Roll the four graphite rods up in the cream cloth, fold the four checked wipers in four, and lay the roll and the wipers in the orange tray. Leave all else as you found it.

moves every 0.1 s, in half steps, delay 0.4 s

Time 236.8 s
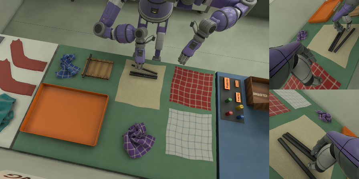C568 R507723385500600500498500400020t515529624i521564626m504565626r487565622e438694440 L576700384500600500566500575045t515483624i521423626m504423625r488422622e656651441

R409492507500462500500
R412494507501464498500
R412494507501464498500
R418496506500464500500
R426498504500468500500
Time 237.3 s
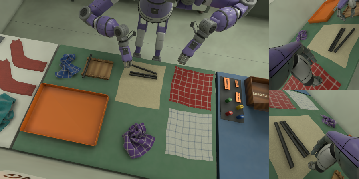C568 R482720387499600500534500406020t515529624i521564626m504565626r487565622e418680460 L576700384500600500566500575045t515483624i521423626m504423625r488422622e656651441

R434500503500470500500
R436500504500470500500
R436502504500470500500
R436502504500470500500
R439504504502470501500
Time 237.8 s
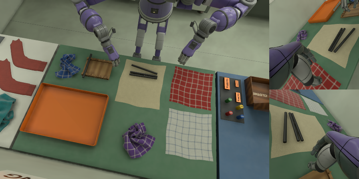C568 R464718388500600500558500419020t515529624i521564626m504565626r487565622e411669472 L576700384500600500566500575045t515483624i521423626m504423625r488422622e656651441

R440504502502470501500
R440504502500470500500
R440504502500470500500e502500487
R437506503500470503500
R440508502500470503500
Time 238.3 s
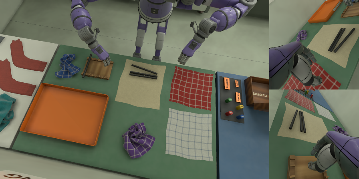C568 R447719389500600500578500437020t515529624i521564626m504565626r487565622e411667474 L576700384500600500566500575045t515483624i521423626m504423625r488422622e656651441

R441510500500470500500
R443510502500470500500
R447512502502472501500
R453510501500476503500
R464510499500480503500
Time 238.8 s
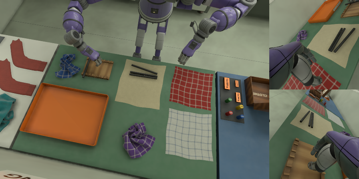C568 R431720390500600500592500460020t515529624i521564626m504565626r487565622e412669468 L576700384500600500566500575045t515483624i521423626m504423625r488422622e656651441

R473508501502486501500
R483506500502490501500
R490502500
hold
hold
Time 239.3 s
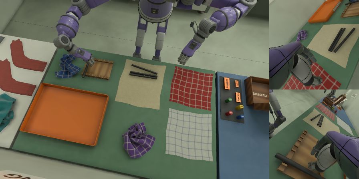C568 R419723390500600500598500481020t515529624i521564626m504565626r487565622e415671460 L576700384500600500566500575045t515483624i521423626m504423625r488422622e656651441

hold
R498504499t500496500i500504500m500504500r500505500
R496508499t500495500i500505500
R494514501
R493518503
R494524501
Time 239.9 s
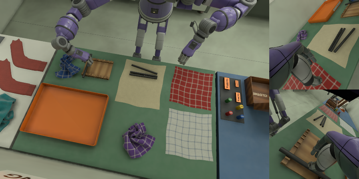C568 R417723390500600500599500484021t515529624i521564626m504565626r487565622e415671459 L576700384500600500566500575045t515483624i521423626m504423625r488422622e656651441

R496528499
R497528500
R499522502
R500516500
R500512500
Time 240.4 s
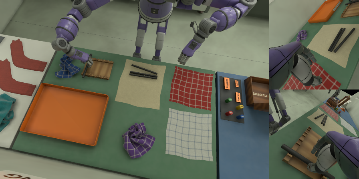C568 R416728391500600500599500484029t515524624i521569626m504569626r487570622e416673458 L576700384500600500566500575045t515483624i521423626m504423625r488422622e656651441

hold
R500502500
hold
hold
Rt500506500i500494500m500494500r500495500
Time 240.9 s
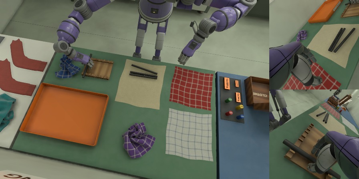C568 R416733391500600500599500484030t515524624i521569626m504569626r487570622e417675457 L576700384500600500566500575045t515483624i521423626m504423625r488422622e656651441

hold
Ri500494500m500494500r500495500
Rt500504500i500494500m500494500r500494500
Rt500504500i500494500m500494500r500495500
Rt500504500i500494500m500494500r500494500
Rt500499500i500494500m500494500r500494500
Rt500502499i500498499m500498499r500494500
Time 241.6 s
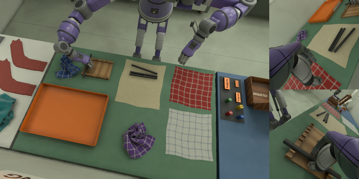C568 R416733391500600500599500484017t515530624i521563626m504562626r487564622e417675457 L576700384500600500566500575045t515483624i521423626m504423625r488422622e656651441

Rt500508498i500496498m500498498r500494500
Rt501516496i500495498m500498498
Rt501518494i500493497m500497498r501497499
Rt501517495r501495498
Rt501516495
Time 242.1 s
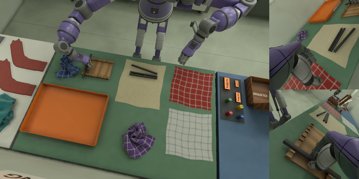C568 R416733391500600500599500484011t515531625i521557625m504556626r487555622e417675457 L576700384500600500566500575045t515483624i521423626m504423625r488422622e656651441

Rt501515495
hold
hold
R500492500
R500484500500502500500
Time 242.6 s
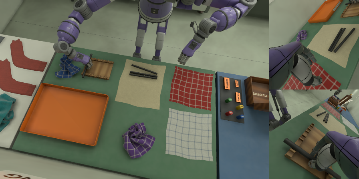C568 R416733391500600500599500485009t515532624i521556625m504556625r487555623e417675457 L576700384500600500566500575045t515483624i521423626m504423625r488422622e656651441

R502474501
R504468501500504500500
R506468499500506500500
R510470497500508500500e491480516
R519474497500512500500e491484520
R529478496500518500500t498514495i499491497r501496498e490490525
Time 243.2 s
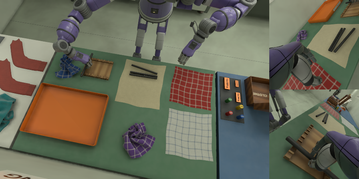C568 R416728391500600500599500483009t517533624i521557625m504556625r487553622e416673459 L576700384500600500566500575045t515483624i521423626m504423625r488422622e656651441

R543484494500522497500e491494528
R555484492500526497500
R563486490500528500500
R571486489500530500500
R578488486500534500500
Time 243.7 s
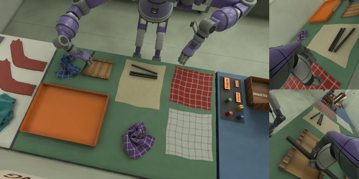C568 R421722390499600500596501472009t517533624i521557625m504556625r487553622e413670464 L576700384500600500566500575045t515483624i521423626m504423625r488422622e656651441

R584490485498536499500
R584492485498536499500
R585492484498536499500
R585492484500538497500
R585494484500538497500
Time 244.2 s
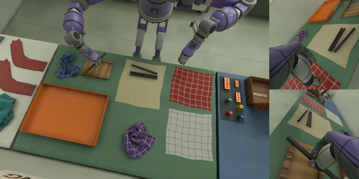C568 R439719387499600501585501447008t517533624i521557625m504556625r488552622e412668470 L576700384500600500566500575045t515483624i521423626m504423625r488422622e656651441

R578496486500534500500e508510474
R575498487500532500500t497514496m500498500r500497499
R574500486500534500500
R578504486500536500500
R582504484498538499500
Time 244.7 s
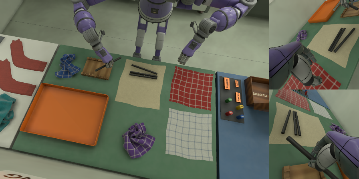C568 R461718383500600500563500423008t517533624i521557625m504556625r488552622e413671466 L576700384500600500566500575045t515483624i521423626m504423625r488422622e656651441

R582506484498538499500
R585508484500540500500
R586508482500540500500e564544423
R584508481500538500500e570540424
R580510483500536500500e576538429
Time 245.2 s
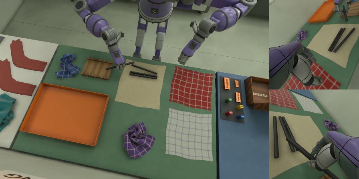C568 R481718379500600500537500407009t516533624i521557625m504556626r487553622e421680453 L576700384500600500566500575045t515483624i521423626m504423625r488422622e656651441

R574510486500534500500e578534440
R570512488500532500500t497515495i500492497r501496498e577528449
R558514490499526502500
R549516493499520502500
R533516494500514500500
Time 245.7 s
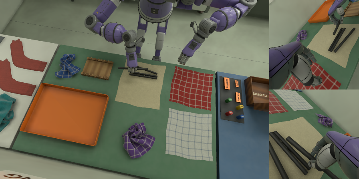C568 R504721374500600500500500400009t516533624i521557625m504556626r487553622e439690435 L576700384500600500566500575045t515483624i521423626m504423625r488422622e656651441

R523518494500510500500
R513522495
R508524499
R504526501
R504522501
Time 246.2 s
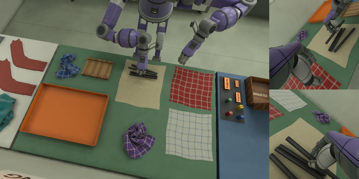C568 R515724372500600500484500401009t516533624i521557625m504556626r487553622e453695428 L576700384500600500566500575045t515483624i521423626m504423625r488422622e656651441

R503518500500502500500
R501512498
hold
R500502500
hold
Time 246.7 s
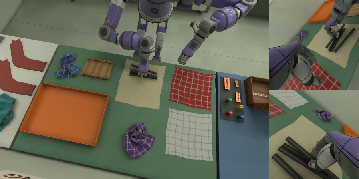C568 R517730372500600500482500402009t516533624i521557625m504556626r487553622e454697429 L576700384500600500566500575045t515483624i521423626m504423625r488422622e656651441

hold
R500500500500498500500
R500502500500494500500
R500502500500492500500
R499504502500490500500
R500504500500490500500
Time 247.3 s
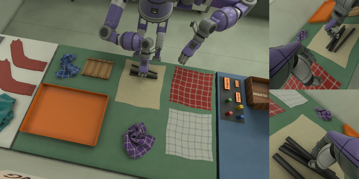C568 R517732371500600500482500402009t516533624i521557625m504556626r487553622e455698429 L576700384500600500566500575045t515483624i521423626m504423625r488422622e656651441

R500504500500490500500
R500504500500490500500
R500504500500490500500
R500504500500492500500
R500504500500494500500
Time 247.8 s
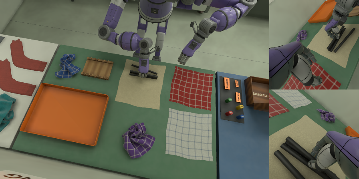C568 R517733372499600500490500400009t516533624i521557625m504556626r487553622e453697430 L576700384500600500566500575045t515483624i521423626m504423625r488422622e656651441

Re494494498
hold
hold
hold
Rt498507498i500496499m500499500r500498499
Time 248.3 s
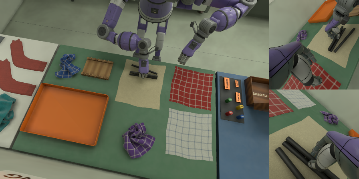C568 R517733372499600500497500400008t516533624i521557625m504555625r487553622e451697431 L576700384500600500566500575045t515483624i521423626m504423625r488422622e656651441

Rt500501500i500499500m500499500r500499500
Rt500499500i500501500m500501500r500501500
Rt500499500i500502500m500502500r500502500
Rt499499499i500503499m500503500r500503500
Rt500498500i500503500m500504501r500503500
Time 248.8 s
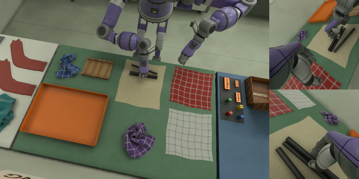C568 R517733372499600500496500400010t516532625i521557626m504555625r487553622e451696430 L576700384500600500566500575045t515483624i521423626m504423625r488422622e656651441

Rt499495500i500506500m500511501r500508500
Rt500497500m500511500r501508499
Rm500509500r500508500
Rm500502500r500505500
Rt500501500m500498500
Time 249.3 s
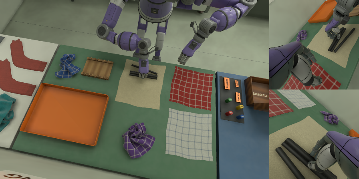C568 R517733372499600500496500400021t515527625i521563625m504563625r487560622e451696430 L576700384500600500566500575045t515483624i521423626m504423625r488422622e656651441

Rt499501500
hold
hold
R500494500
R500488500
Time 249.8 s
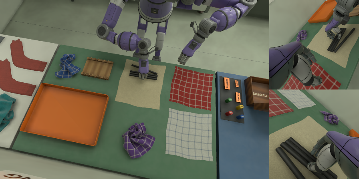C568 R517734372499600500496500400024t515527624i521565625m504566625r487566622e451696430 L576700384500600500566500575045t515483624i521423626m504423625r488422622e656651441

R500480500t500501500
R500476500
R500472500
R502474501
R500478500
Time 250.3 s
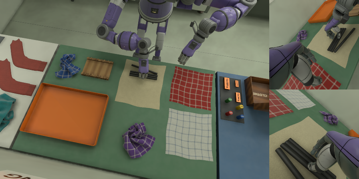C568 R517731372499600500496500400023t515528624i521565625m504566625r487566622e451696430 L576700384500600500566500575045t515483624i521423626m504423625r488422622e656651441

R501484498
R500492500
hold
R500500500
hold
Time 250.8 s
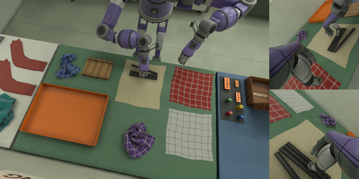C568 R517725372500600500496500400022t515528624i521565625m504566625r487566622e451694428 L576700384500600500566500575045t515483624i521423626m504423625r488422622e656651441

R499500502t500497500i500503500m500503500r500503500 L498502499t500497500i500503500m500503500r500503500
R489496509498502499500t500495500i500505500m500504500r500505500 L490508500500494500500t500495500i500506500m500505500r500505500
R477494518498504499500 L481518503499488502500t500495500m500505500r500505500
R462492530497506500500 L469532505499482502500i500502500m500501500r500504500
R457490533497506500500e459494527 L471530504499482502500t500489498i500506499m500503499
R468494524 L480518501t500499500i500502500m500501500
R489498509500502500500 Lt500493498i500505499m500504499
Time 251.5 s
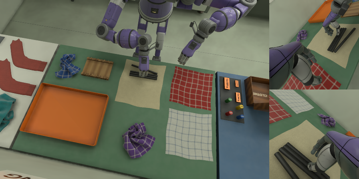C568 R515724373500600499495499400030t515524624i521569625m504569625r487570622e449694430 L574701384500600500562500578036t515479625i521428626m504428625r488427622e656652439

Lt500504500i500498500m500500501
hold
R499500502 L500502500t499505501
R490500510 L496514499497498500500
R481500521500502500500 L492528497497496500500
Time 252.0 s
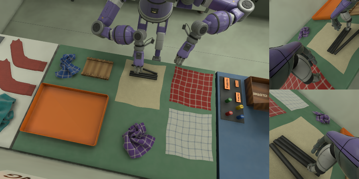C568 R509723378500600498492498400031t515523624i521570625m504570625r487571622e443693434 L570706384499600499556501583026t515472623i521433625m504430625r488429622e654654435

R467500533500504500500 L483544496499494502500
R459502542498506499500 L476554496499492502500
R454504548498508499500 L470562498497488500500
R453506553500508500500 L462566502497482500500
R458512553500508503500e460492547 L451560507497476500500
